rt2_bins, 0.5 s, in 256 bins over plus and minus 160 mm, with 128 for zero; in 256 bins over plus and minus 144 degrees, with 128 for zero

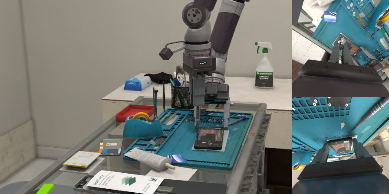R 402 74 25, -8 60 -80, -99 -14 0, 74. L 409 220 140, 0 0 -100, 52 -85 0, 14. Base. Camera 121 1414 486, 33 -91 -26, -94 -33 -3

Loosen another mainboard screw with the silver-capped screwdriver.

0 128 128 128 128 128 128 71 128 128 127 128 128 121 255 128 128 128
